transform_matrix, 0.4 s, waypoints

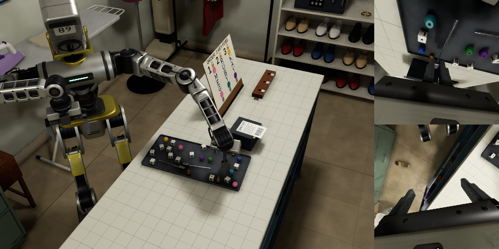R 357 -68 252, 0 0 -100, 0 100 0, 110. L 471 512 63, -41 32 -85, -61 -79 -1, 11. Base. Camera 1442 44 1113, -73 22 -64, 32 95 -4
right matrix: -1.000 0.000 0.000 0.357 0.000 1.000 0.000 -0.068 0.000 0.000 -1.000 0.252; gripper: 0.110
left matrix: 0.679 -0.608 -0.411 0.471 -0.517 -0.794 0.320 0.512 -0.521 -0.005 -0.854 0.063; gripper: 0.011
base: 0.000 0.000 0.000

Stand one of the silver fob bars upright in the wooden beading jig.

right matrix: -1.000 0.000 0.000 0.357 0.000 1.000 0.000 -0.068 0.000 0.000 -1.000 0.255
left matrix: 0.873 -0.478 -0.094 0.481 -0.475 -0.878 0.055 0.529 -0.109 -0.003 -0.994 0.135; gripper: 0.000
